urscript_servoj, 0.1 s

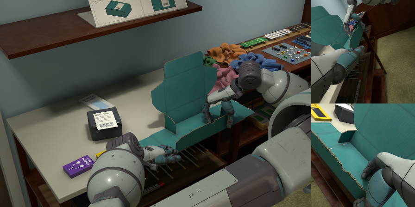R joints 64 33 -40 120 35 -89 31, 664 -79 825, -7 -2 -100, 93 36 -7, 67, tips 21 11 153, 29 96 154, 6 100 154. L joints 57 76 -45 117 99 -46 -39, 562 299 794, 0 -10 -99, -43 90 -9, 35, tips 72 -128 92, 37 -177 119, 6 -190 126. Torso joints 398. Base. Camera -287 881 1732, 70 -48 -52, -57 -82 -2
servoj([1.1151, 0.5827, -0.6982, 2.0862, 0.6092, -1.5507, 0.5355]) # right
rq_move(112) # right
set_thumb([0.021, 0.011, 0.153]) # right
set_index([0.029, 0.096, 0.154]) # right
set_middle([0.006, 0.100, 0.154]) # right
servoj([1.0019, 1.3260, -0.7897, 2.0448, 1.7253, -0.8098, -0.6887]) # left
rq_move(180) # left
set_thumb([0.072, -0.128, 0.092]) # left
set_index([0.037, -0.177, 0.119]) # left
set_middle([0.006, -0.190, 0.126]) # left
set_torso([0.398])
set_base([0.000, 0.000, 0.0000])

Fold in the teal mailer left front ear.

servoj([1.1178, 0.5780, -0.7089, 2.0656, 0.6148, -1.5603, 0.5274]) # right
set_thumb([0.021, 0.012, 0.153]) # right
set_index([0.029, 0.098, 0.155]) # right
set_middle([0.006, 0.099, 0.155]) # right
servoj([0.9457, 1.3638, -0.7936, 2.1115, 1.7005, -0.7197, -0.7238]) # left
rq_move(179) # left
set_index([0.038, -0.178, 0.119]) # left
set_middle([0.006, -0.190, 0.125]) # left
